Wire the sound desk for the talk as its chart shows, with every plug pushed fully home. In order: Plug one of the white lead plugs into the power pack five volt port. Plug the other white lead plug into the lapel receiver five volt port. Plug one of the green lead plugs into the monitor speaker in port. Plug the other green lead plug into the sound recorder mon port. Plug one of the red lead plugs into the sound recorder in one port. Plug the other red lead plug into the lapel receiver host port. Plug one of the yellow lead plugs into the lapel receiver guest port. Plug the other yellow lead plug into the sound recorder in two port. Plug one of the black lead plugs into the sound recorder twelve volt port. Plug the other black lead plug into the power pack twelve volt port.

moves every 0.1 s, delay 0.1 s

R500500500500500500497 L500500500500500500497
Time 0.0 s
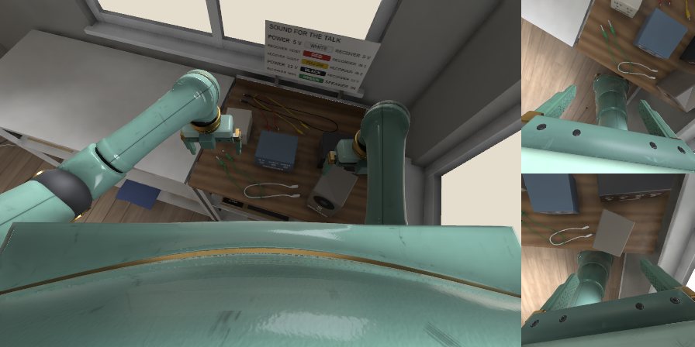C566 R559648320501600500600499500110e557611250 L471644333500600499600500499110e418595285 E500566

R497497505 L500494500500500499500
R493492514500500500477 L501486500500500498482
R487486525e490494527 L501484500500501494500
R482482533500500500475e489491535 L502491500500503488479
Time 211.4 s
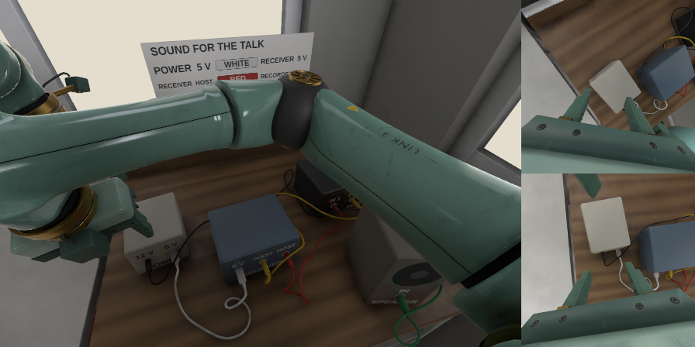C541 R450581305499594534590486541060e513534322 L431577336528595512587480455060e400537260 E472541

hold
hold
R500500499
hold
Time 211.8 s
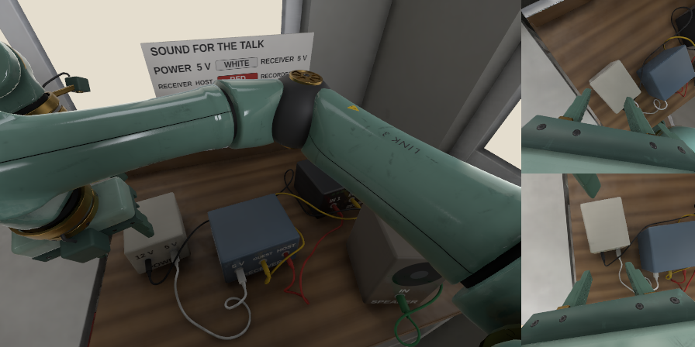C541 R450581306499594534590486541060e513534322 L431577336528595513587481455060e400537260 E472541

hold
hold
hold
hold
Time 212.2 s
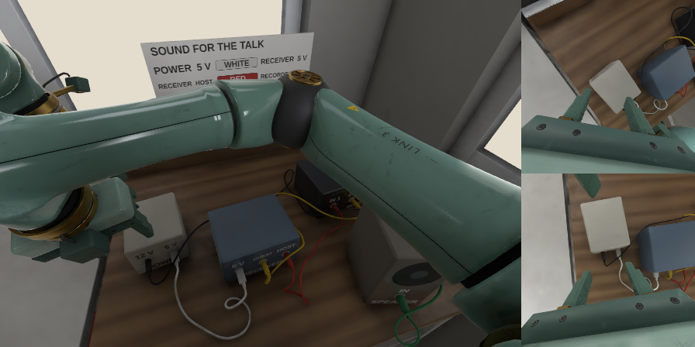C541 R450581305499594534590486541060e513534322 L431577336528595513587481455060e400537260 E472541

done
